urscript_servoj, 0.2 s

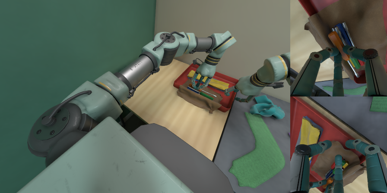R joints 98 23 -98 81 -125 86 35, 655 -103 85, 37 5 -93, -93 1 -37, 36, tips 0 -26 146, 23 13 147, -23 13 147. L joints 98 6 -104 47 -107 114 2, 606 76 68, -17 0 -99, 99 2 -17, 7, tips 0 19 146, 5 -5 147, -6 -6 146. Torso joints 251. Base. Camera 86 48 482, 49 41 -77, 64 -77 0
servoj([1.7078, 0.4012, -1.7061, 1.4126, -2.1791, 1.5020, 0.6185]) # right
rq_move(191) # right
set_thumb([0.000, -0.026, 0.146]) # right
set_index([0.023, 0.013, 0.147]) # right
set_middle([-0.023, 0.013, 0.147]) # right
servoj([1.7022, 0.1119, -1.8131, 0.8120, -1.8692, 1.9844, 0.0405]) # left
rq_move(242) # left
set_thumb([0.000, 0.019, 0.146]) # left
set_index([0.005, -0.005, 0.147]) # left
set_middle([-0.006, -0.006, 0.146]) # left
set_torso([0.251])
set_base([0.000, 0.000, 0.0000])

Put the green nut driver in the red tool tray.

servoj([1.7064, 0.3965, -1.7059, 1.4047, -2.1782, 1.5007, 0.6158]) # right
rq_move(190) # right
set_index([0.023, 0.013, 0.146]) # right
servoj([1.7040, 0.1169, -1.8124, 0.8197, -1.8692, 1.9844, 0.0432]) # left
rq_move(249) # left
set_thumb([0.000, 0.007, 0.140]) # left
set_index([-0.010, 0.006, 0.135]) # left
set_middle([0.009, 0.006, 0.135]) # left
set_base([0.000, 0.000, 0.0003])
